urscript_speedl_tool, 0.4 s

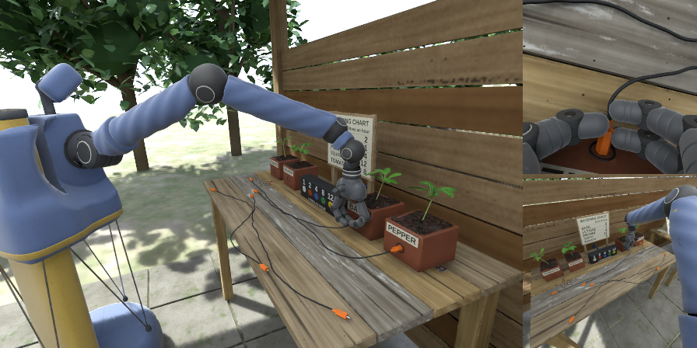R 276 483 905, -1 100 1, -51 -1 86, 0, tips 0 -12 158, 15 8 159, -15 12 161. Base. Camera 524, -2 29 96, 100 7 0

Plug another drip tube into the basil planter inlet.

speedl(in_tool([0.008, -0.001, 0.003, 0.00, 0.00, 0.00]), a=5)
rq_move(255)
set_thumb([0.000, 0.000, 0.000])
set_index([0.000, 0.004, 0.000])
set_middle([0.000, 0.004, 0.000])
set_base([0.000, 0.000, 0.000])
